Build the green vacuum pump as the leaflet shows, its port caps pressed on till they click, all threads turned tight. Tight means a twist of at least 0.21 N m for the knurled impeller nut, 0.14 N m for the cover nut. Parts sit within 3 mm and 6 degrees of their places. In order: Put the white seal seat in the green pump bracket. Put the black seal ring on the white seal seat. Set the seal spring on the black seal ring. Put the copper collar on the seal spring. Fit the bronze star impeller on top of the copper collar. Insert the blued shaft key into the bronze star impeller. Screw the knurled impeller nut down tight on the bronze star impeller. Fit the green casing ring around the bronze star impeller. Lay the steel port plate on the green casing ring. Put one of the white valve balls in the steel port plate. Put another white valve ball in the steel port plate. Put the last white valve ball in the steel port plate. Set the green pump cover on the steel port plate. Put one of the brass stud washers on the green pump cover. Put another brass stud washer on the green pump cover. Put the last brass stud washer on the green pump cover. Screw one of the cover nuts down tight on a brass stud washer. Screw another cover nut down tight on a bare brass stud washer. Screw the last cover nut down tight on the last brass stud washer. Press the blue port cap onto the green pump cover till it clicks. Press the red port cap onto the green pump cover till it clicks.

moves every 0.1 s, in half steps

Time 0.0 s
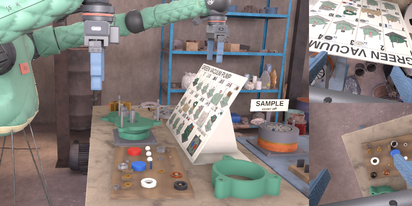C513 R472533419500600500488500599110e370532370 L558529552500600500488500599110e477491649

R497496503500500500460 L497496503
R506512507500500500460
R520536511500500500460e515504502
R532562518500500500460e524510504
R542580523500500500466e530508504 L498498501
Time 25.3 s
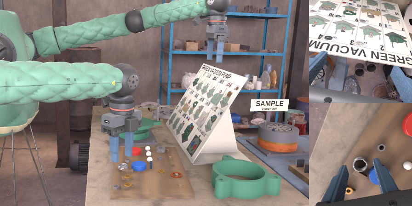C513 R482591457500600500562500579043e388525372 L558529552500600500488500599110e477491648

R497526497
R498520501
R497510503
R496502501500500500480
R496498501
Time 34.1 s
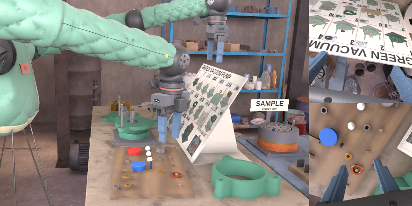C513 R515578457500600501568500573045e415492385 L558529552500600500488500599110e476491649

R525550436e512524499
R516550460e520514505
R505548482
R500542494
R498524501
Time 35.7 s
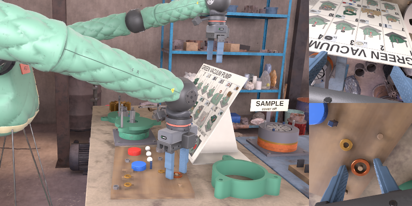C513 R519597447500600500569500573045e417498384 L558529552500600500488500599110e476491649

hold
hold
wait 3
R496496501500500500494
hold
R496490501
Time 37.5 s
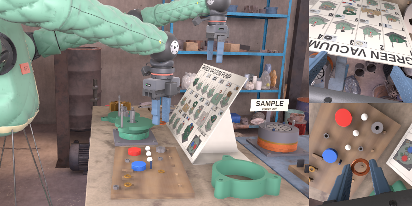C513 R507568476501600500567500574030e418484389 L558529552500600500488500599110e476491649

R456454600501498502500e543454540
R457458602
R455464604
R454470607502498499500
R454478607e555456559
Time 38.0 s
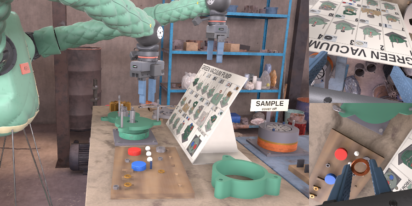C513 R496559503501600500566500575030e427470400 L558529552500600500488500599110e477491648

R454486607502498499500e558458564
R456492608e564460571
R456496608501496502500e566460577
R461506595
R469518572
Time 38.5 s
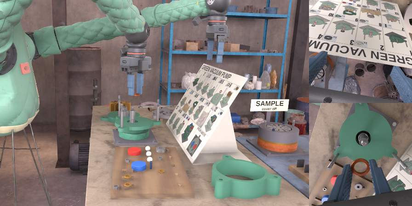C513 R486559528500600499565501576030e440458418 L558529552500600500488500599110e477491648

R478536546502500499500
R488554524e544520529
R495558510e541528519
R497552503e535528515
R499528502
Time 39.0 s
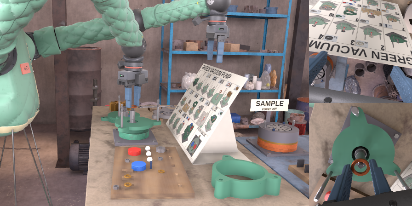C513 R484572532500600500565500576030e449459425 L559529552500600500488500599110e477491648

hold
R497496503
hold
hold
R498500501
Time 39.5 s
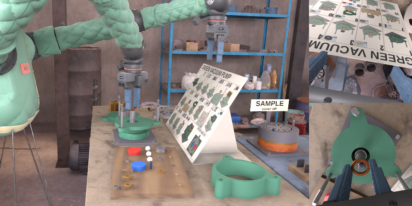C513 R483573533500600500565500576030e450460426 L558529552500600500488500599110e476491648

R498506501
R499508502
R499508502
R499508502
R496510501
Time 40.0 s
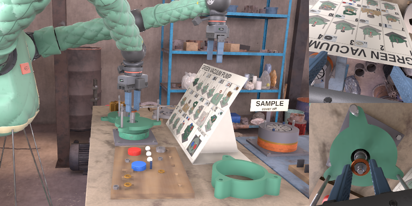C513 R484576533500600500565500576030e451460426 L558529552500600500488500599110e477491648

R496510501
R498510501
R499510502
R499510502
R498508501
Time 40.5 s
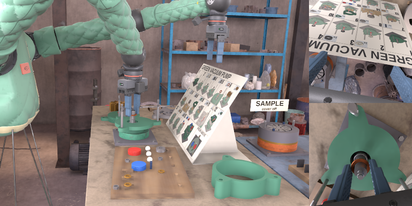C513 R484579533500600500565500576030e452461427 L558529552500600500488500599110e477491648

R498508501
R496508501
R497510503
R499510502
R499510502
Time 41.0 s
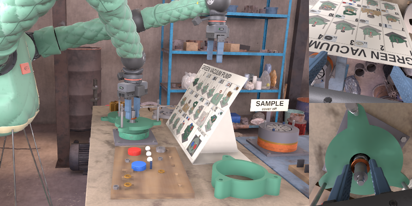C513 R484582533500600500565500576030e454462428 L558529552500600500488500599110e477491648

R498508501e514516504
R496508501e515518502
R496510501e516518504
R499506502e514514506
Re510510505
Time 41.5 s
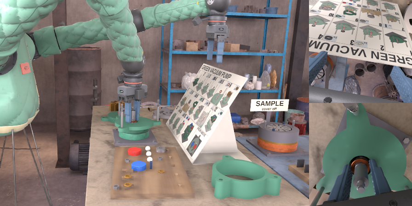C513 R484585533500600500565500576030e455464428 L558529552500600500488500599110e477491648

hold
hold
R496496501499500498510
hold
hold
R499498502
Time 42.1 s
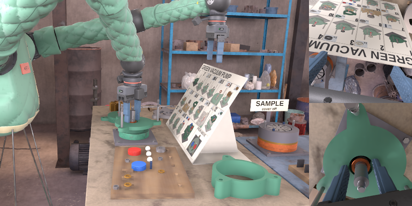C513 R483585533501600500565500576040e455464428 L558529552500600500488500599110e477491648

L497498503
R499474502 L482506516500490500500
R498442501 L460518534500476500500
R497418503500486500500e474488481 L436528554500462500500
R497414503500466500500e474494476 L421534566500454500500
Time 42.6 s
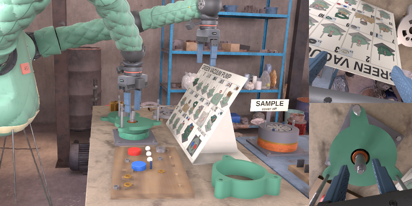C513 R483573533501600500559499580040e451460426 L550534560500600501470500595110e475491658

R498424501498448501500e483504476 L416538570500450500500
R501432496498436501500 L417542572498448501500
R503446489500428500500 L417544572498448501500
R505458482500426500479 L417544572500448500500
R510472470500426500500e490534465 L416542570501448502500
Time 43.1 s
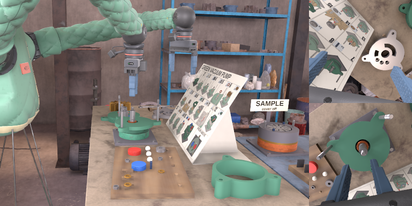C513 R485559530501600500504500600023e444461418 L529545577501600500431500572110e466494684

R514480461498426501500e491544461 L415542572501448502500
R515490452498428501500 L416540570499450502500
R520494446500426500500 L415544572500448500500
R520496446500426500500 L417542572500448500500
R521498444500426500500e485548463 L417542572500448500500
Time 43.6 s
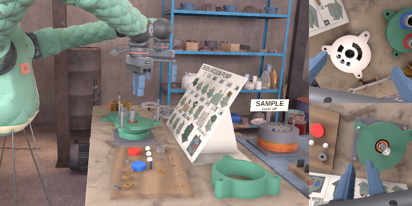C513 R490558517500600501443499582019e437472406 L507557595501600500406501534110e453498706

R520498446498426499500e486546467 L417542572499448502500
R518498447499426498500e485544471 L417542572499448502500
R517498451499426498500e485534475 L417542572501450502500
R514496456500428500500e488530479 L419540571500450500500
R514498461498428501500e493528483 L417542572500448500500
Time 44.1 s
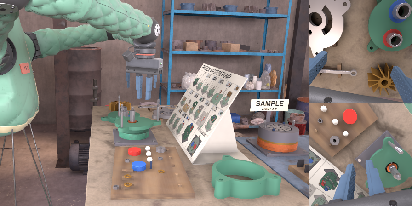C513 R495558504500600501405499530019e431482397 L486568613501600500401501488110e436503726

R514498463498428501500e496526487 L417542572500448500500
R519498451498436499500 L416542570501450502500
R524500433499450498500 L418540569501450502500e423528558
R525506428500452500500 L425540563501452502500e425524551
R521510436500446500500 L438538553500458500500
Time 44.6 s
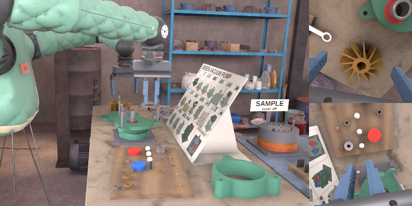C513 R501559489499600501402500479019e424491390 L466579630500600500415500447110e414509742

R519512449500436500500 L457540537500472500500
R518512455499430498500e491496496 L473542522500486500500
R518512455498428499500e493496496 L488530510
R517510451498428499500
R517514449500428500500 L498500501
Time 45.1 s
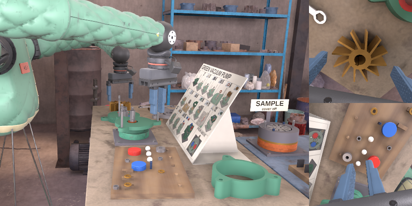C513 R506563476499600500433500426019e419495386 L461587634500600500421500439110e407513746

R517514445500426500500
R519514444500426500500
R519514444499426498500e494522493
R519514449499428498500e496522495
R514514456499432498500e499518496
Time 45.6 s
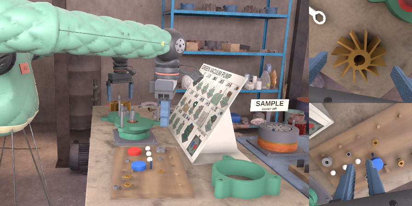C513 R511567462500600500490500400019e414501382 L461587634500600500421500439110e407514746

R512516469500450500500e504502501
R508522477500472500500e508488506
R505516488e510484507
R499504496
hold
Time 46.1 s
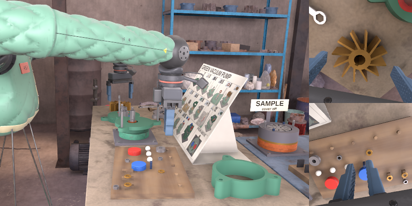C513 R513571458500600500508500400019e413501382 L461587634500600500421500439110e407513746

R496498501
hold
hold
hold
L497496503
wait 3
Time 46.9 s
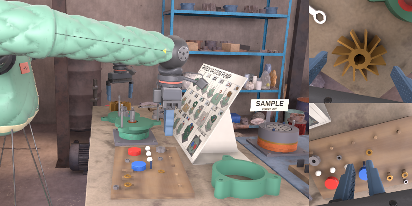C513 R513572458500600500508500400019e413501382 L461586634500600500421500439110e407513746

L499512502
L499526504
L497532505
L497530503
L499528502
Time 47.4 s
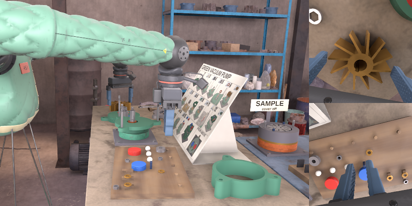C513 R513572458500600500508500400019e413501382 L461593634500600500421500439110e407516747

L498524501
L498514501
L498504501500500500480
hold
hold
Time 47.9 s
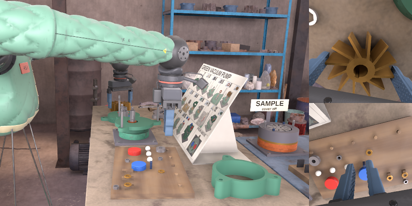C513 R513572458500600500508500400019e413501382 L461596634500600500421500439104e408518746

hold
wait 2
L499492502
L499464502
L498430501e498472499
L500404492499502498500e505456490
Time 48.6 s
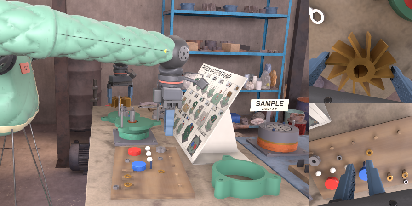C513 R513572458500600500508500400019e413501382 L461588634500600500421500439104e407516747

L501398481500508500500e515454487
L507414465500532500500e536460475
L510438449500556500500e557472465
L514456433500570500500e574474454
L514462427500572500500e580476446
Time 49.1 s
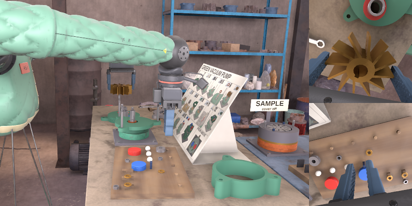C513 R513572458499600500508500400019e413501382 L464572622500600500403500475104e417506740

L513462423500574500500e581476441
L511464424500572500500e577480440
L514464425498572499500e570482440
L514464425498572499500e570486434
L514464427499572498500e567488437
